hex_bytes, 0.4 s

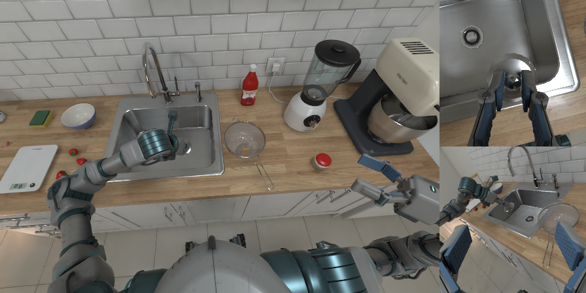R 291 364 176, -78 14 61, 62 35 71, 96. L -143 587 384, 10 84 54, 98 0 -19, 19. Base. Camera 1648, 0 84 54, 100 0 0

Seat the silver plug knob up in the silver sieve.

8008077F980080080000099BA9D8107B279A962FFF800800800
